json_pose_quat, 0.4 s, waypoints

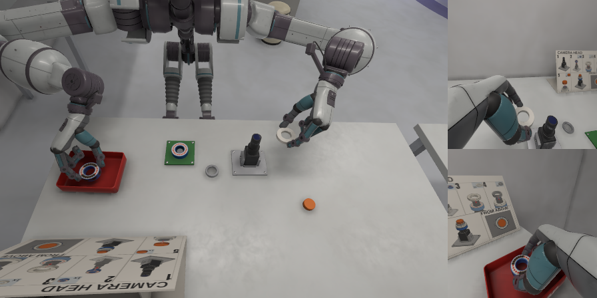R 688 -276 48, 45 33 -83, 63 -77 3, 32, tips 22 23 153, 21 94 155, 9 56 78. L 655 321 182, 8 -55 -83, -99 -10 -3, 30, tips 20 -23 153, 22 -93 155, 9 -56 79. Camera 1071 64 720, -56 10 -83, 6 100 8
{"right": {"position": [0.688, -0.276, 0.048], "rotation": [0.083, -0.899, -0.325, -0.280], "gripper": 0.032, "thumb": [0.022, 0.023, 0.153], "index": [0.021, 0.094, 0.155], "middle": [0.009, 0.056, 0.078]}, "left": {"position": [0.655, 0.321, 0.182], "rotation": [0.182, 0.709, -0.644, 0.223], "gripper": 0.030, "thumb": [0.020, -0.023, 0.153], "index": [0.022, -0.093, 0.155], "middle": [0.009, -0.056, 0.079]}}

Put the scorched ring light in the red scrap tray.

{"right": {"position": [0.688, -0.277, 0.025], "rotation": [0.083, -0.899, -0.325, -0.282], "gripper": 0.017, "thumb": [0.023, 0.040, 0.150], "index": [0.024, 0.076, 0.152]}, "left": {"position": [0.655, 0.320, 0.182], "gripper": 0.016, "thumb": [0.022, -0.040, 0.150], "index": [0.024, -0.075, 0.152], "middle": [0.009, -0.055, 0.079]}}
